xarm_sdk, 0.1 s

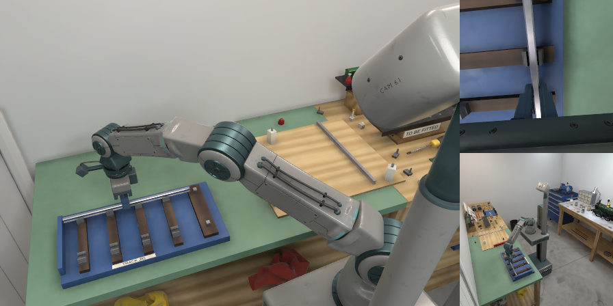R 561 454 58, 0 1 -100, 100 -7 0, 10. Camera -251 472 846, 72 -30 -63, -40 -92 -1
arm.set_servo_cartesian([560.6, 454.0, 57.7, -179.9, -0.8, 86.0])
arm.set_gripper_position(74)

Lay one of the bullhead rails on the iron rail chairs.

arm.set_servo_cartesian([560.7, 454.2, 57.5, -180.0, -0.8, 85.9])
arm.set_gripper_position(152)
